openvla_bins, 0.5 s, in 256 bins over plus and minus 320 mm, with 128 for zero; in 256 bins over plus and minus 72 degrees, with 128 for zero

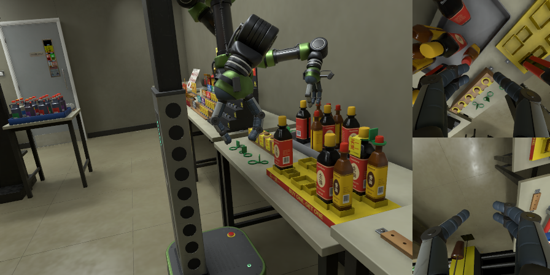R 80 -4 674, 14 99 8, 99 -14 7, 42, tips 0 -30 145, 12 29 147, -12 29 146. L 475 -157 1273, 11 95 30, -64 30 -70, 43, tips 0 30 146, 12 -29 147, -12 -29 147. Base. Camera 536, -10 -95 -29

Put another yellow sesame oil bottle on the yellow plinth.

128 128 128 128 128 128 85 128 128 128 128 128 128 128 128 128 133 127 132 128 127 128 86 128 128 128 128 128 128 128 128 128 128 128 128
